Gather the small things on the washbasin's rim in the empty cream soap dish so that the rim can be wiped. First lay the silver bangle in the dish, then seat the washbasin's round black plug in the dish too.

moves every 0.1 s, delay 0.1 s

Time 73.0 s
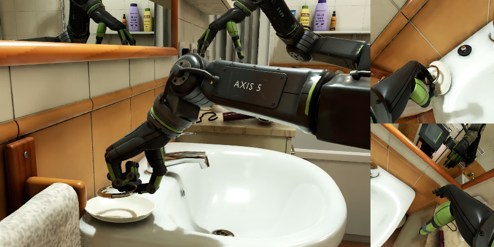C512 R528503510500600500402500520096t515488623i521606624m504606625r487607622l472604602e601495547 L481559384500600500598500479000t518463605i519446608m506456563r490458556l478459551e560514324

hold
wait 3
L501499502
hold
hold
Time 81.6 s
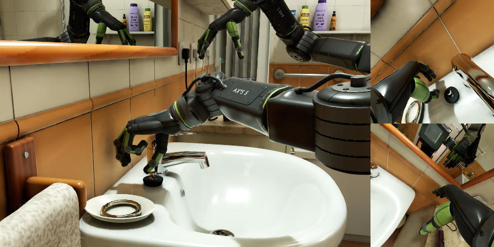C512 R528503510500600500402500520096t515488623i521606624m504606625r487607622l472604602e601495547 L477557420469595507592532479030t515476624i523430625m506431626r490460566l479461559e550519342

L513499507499504494500t500493498i500503499m500504498r500500498l500500498
L515499509499505493500t500499500i500501500m500501500r500499500l501500500
L514501508499504494500t500496499i500503499m500502499r500500499l500500499
L512504506t500494499i500504499m500503499r500500497l500500498
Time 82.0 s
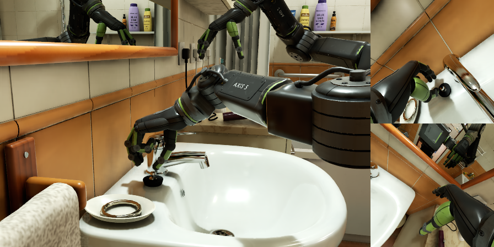C512 R528503510500600500402500520096t515488623i521606624m504606625r487607622l472604602e601495547 L483557424478597507593523473024t515472624i523433625m506434625r490460565l479461559e549518342

L508507503500501499500t500502501i500499501m500498501r500500501l500500501
L504509502i500498501m500497501
L502508500i500497501r500500502
L501506500r500500501
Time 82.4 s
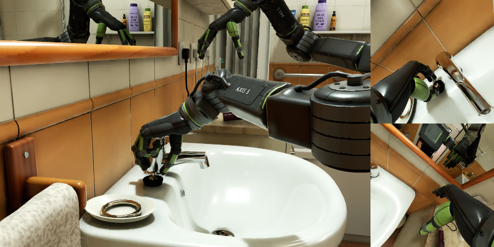C512 R528503510500600500402500520096t515488623i521606624m504606625r487607622l472604602e601495547 L486560425480598507593521471025t515473624i523433626m506433625r490460566l479461559e549519343

L501503499
L501502500
hold
hold
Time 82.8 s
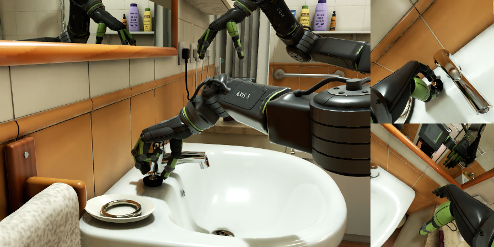C512 R528503510500600500402500520096t515488623i521606624m504606625r487607622l472604602e601495547 L486562425480598507593521471027t515474625i524432626m506432625r490460566l479461560e549520343

Lt500494500i500506500m500505500
hold
Lt500494500i500506500m500505500
Lt500494500i500506500m500505500
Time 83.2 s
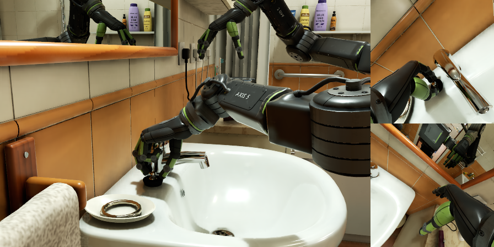C512 R528503510500600500402500520096t515488623i521606624m504606625r487607622l472604602e601495547 L486562425480598507593521471016t515469625i524438626m506437625r490460566l479461560e549520343

Lt500495500i500506500m500505500
Lt500495500i500506500m500505500
L501499499t500495500i500506500m500505500
Lt500499500i500507500m500499500
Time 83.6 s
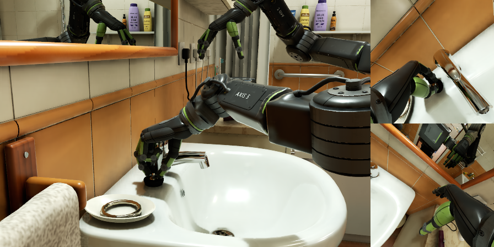C512 R528503510500600500402500520096t515488623i521606624m504606625r487607622l472604602e601495547 L486562425480598507593521471008t515465625i524443626m506441626r490460566l479461560e549520343

Lt500495498i499502499m500502499
Lt500491497i499503498m500504498r500500498l500500498
Lt501488496i499503497m500506497r500500497
Lt501491497i499503498l501500497
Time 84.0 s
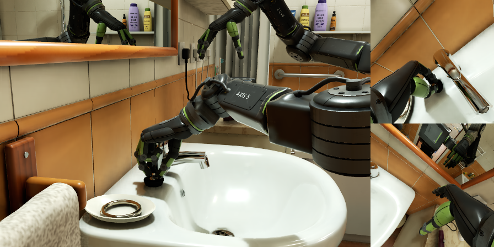C512 R528503510500600500402500520096t515488623i521606624m504606625r487607622l472604602e601495547 L486562425480598507593521471005t515463625i524445626m507441626r490460565l479461559e549520343

Li499504499m499506498r500500497
Lr500500497l501499497
Lr500500497
hold
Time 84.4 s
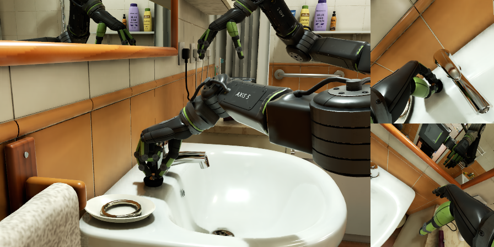C512 R528503510500600500402500520096t515488623i521606624m504606625r487607622l472604602e601495547 L486562425480598507593521471004t515463624i524446626m506441626r490460561l479460555e549520343

Lr500500497l500500498
hold
hold
L501499499r500499498l500499498
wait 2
L501495499r499498499
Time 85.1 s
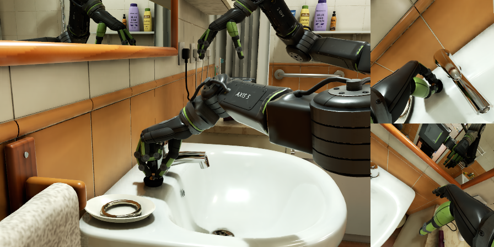C512 R528503510500600500402500520096t515488623i521606624m504606625r487607622l472604602e601495547 L486562425480598507593521471004t515463624i524446626m506441626r491459557l479459552e549520343

L501490499
L500482499
L500476496
L496476483e503484489
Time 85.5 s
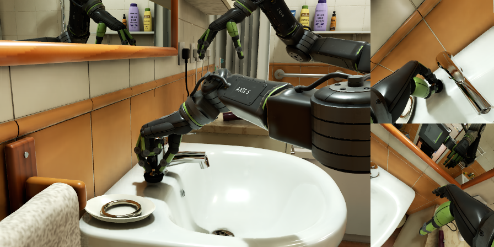C512 R528503510500600500402500520096t515488623i521606624m504606625r487607622l472604602e601495547 L486559425480598507593521471004t515463624i524446626m506441626r490458557l478459551e549519343

L492482468499500500500
L488490455
L486496449
L486499449
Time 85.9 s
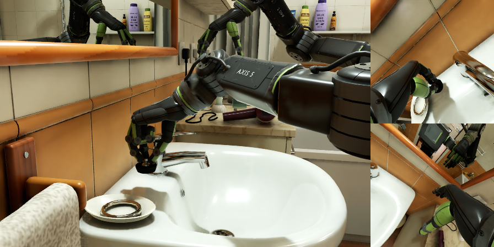C512 R528503510500600500402500520096t515488623i521606624m504606625r487607622l472604602e601495547 L482551413480598506593521471004t515463624i524446626m506441626r490458557l478459551e552514335

L486499452
L489502460
L492505470
L496507483
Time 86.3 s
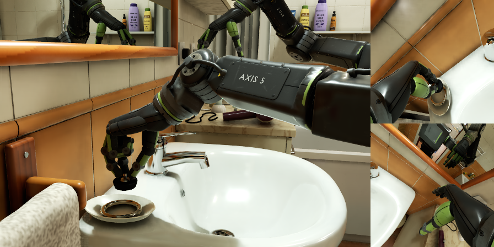C512 R528502509500600500402500520096t515488623i521606624m504606625r487607622l472604602e601495547 L475552391480598506593521471004t515463624i524446626m506441626r490458557l478459551e560514323

L499507493
Le500499500
L501501500
hold
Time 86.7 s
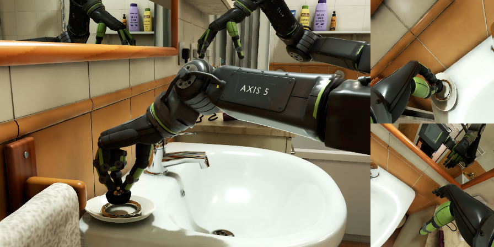C512 R528502509500600500402500520096t515488623i521606624m504606625r487607622l472604602e601495547 L474555388480598506593521471004t515463624i524446626m506441626r490458557l478459551e561514323

hold
L502501500
L503503500
L504507500
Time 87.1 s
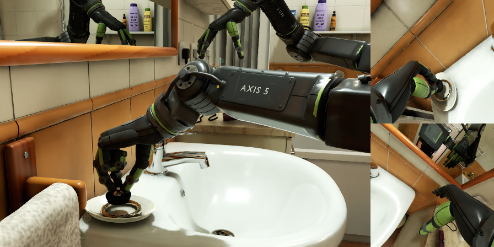C512 R528503509500600500402500520096t515488623i521606624m504606625r487607622l472604602e601495547 L474555388480598506593521471004t515463624i524446626m506441626r490458557l478459551e561514322

L504510500
L503510500499499500500
L501508500t499492498
L501506501500500500500
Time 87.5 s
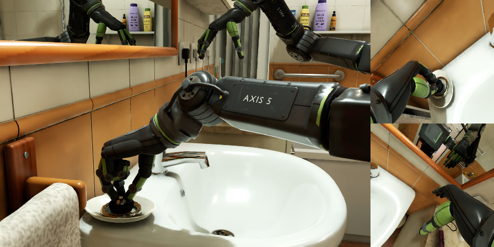C512 R528503509500600500402500520096t515488623i521606624m504606625r487607622l472604602e601495547 L475559388480598506594521472004t515463624i524446626m506441626r490458557l478459551e562516322

L501503500
hold
hold
Lt500496499i500502499m500503499
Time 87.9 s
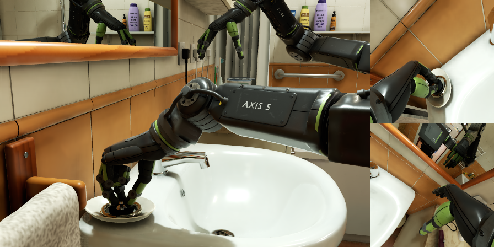C512 R528503510500600500402500520096t515488623i521606624m504606625r487607622l472604602e601495547 L475561388480598506594521472004t515463625i524446626m506441626r490458557l478459551e562517322

Lt500501500i500501500m500501500
Lt500502500i500498500m500498500
Lt500504500i500496500m500496500
Lt500508499i500488500m500491499r500501502l500501502
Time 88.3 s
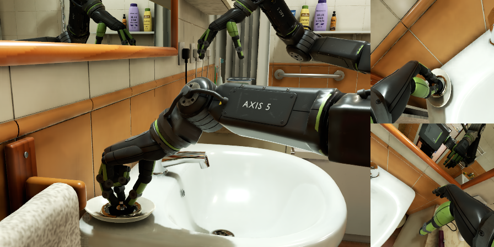C512 R528503510500600500402500520096t515488623i521606624m504606625r487607622l472604602e601495547 L475561388480598506594521472007t515465625i524445626m506441626r490458557l478459551e562517322

Lt500507500i500488500r500501504l500501504
Lt500506500i500493500m500498500l500501503
Lr500503504l501501505
L501497500i500501500r500502504
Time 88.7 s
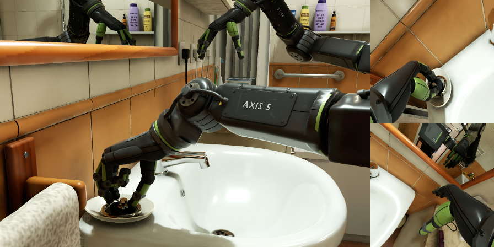C512 R528503509500600500402500520096t515488623i521606624m504606625r487607622l472604602e601495547 L475561388480598506594521472023t515471624i524434626m506433625r490459560l478460555e562517322

L501494500i500501500l501501504
L501487500t500499500r500500502l500500502
L501480500r500500502
L505472500r500499501
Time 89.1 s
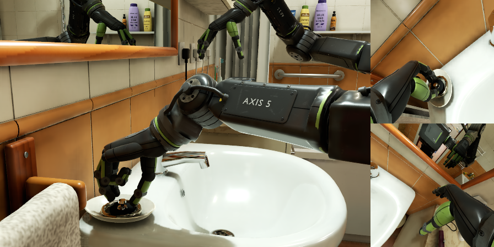C512 R528503509500600500402500520096t515488623i521606624m504606625r487607622l472604602e601495547 L476559388480598506594520472023t515473624i524435626m506435626r490461564l479461559e562516322

L512466498r500499501
L521462496r500499501e509484489
L532464494e514484485
L538467493e518486482
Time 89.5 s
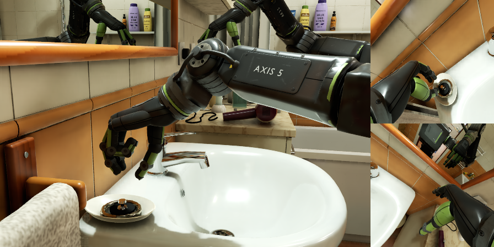C512 R528502509500600500402500520096t515488623i521606624m504606625r487607622l472604602e601494547 L482544386480598506594521472021t515471624i524435626m506435626r490460566l478461559e566509317

L539472493
L535475493
L529479495
L521485497
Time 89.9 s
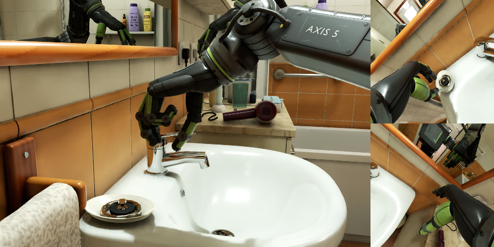C512 R528502509500600500402500520096t515488623i521606624m504606625r487607622l472604602e601495547 L497532383480598506594521472021t515471624i524435626m506435626r490460566l478461559e573506310

L514491498
L508494499
hold
hold
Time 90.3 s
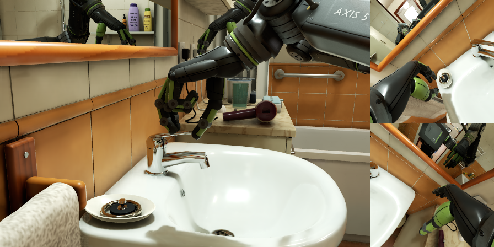C512 R528503509500600500402500520096t515488623i521606624m504606625r487607622l472604602e601495547 L502529382480598506594521472021t515471624i524435626m506435626r490460566l478461559e575505309

L501499500
hold
hold
hold
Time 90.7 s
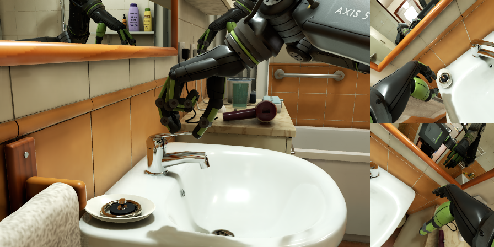C512 R528503509500600500402500520096t515488623i521606624m504606625r487607622l472604602e601495547 L502529382480598506594520472021t515471624i524435626m506435626r490460566l478461559e575505309

hold
hold
hold
hold
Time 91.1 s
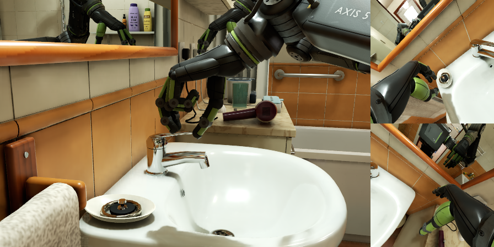C512 R528503509500600500402500520096t515488623i521606624m504606625r487607622l472604602e601495547 L502529382480598506594520472021t515471624i524435626m506435626r490460566l478461559e575505309

done
